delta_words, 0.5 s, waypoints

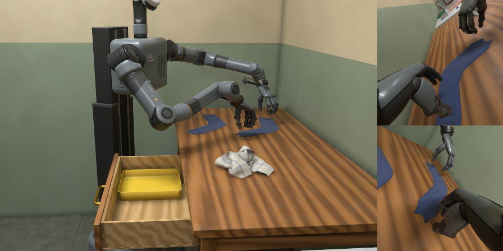R 268 513 1727, 3 100 0, 81 -3 59, 26, tips 17 26 123, 25 68 125, 6 68 124, -14 68 121. L 422 501 1980, 1 100 -3, -44 4 90, 66, tips 17 -6 124, 27 -88 125, 6 -88 125, -16 -89 121. Base. Camera 1376, 0 29 96, 100 -1 0

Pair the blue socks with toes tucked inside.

R right 43 down 19 away 64 ccw 3 tipleft 1 open 1t499499500i500501500m500500501r500500500 L right 29 down 30 away 43 cw 1 open 1t500501500i500499500m500499500r500500500 B500500500
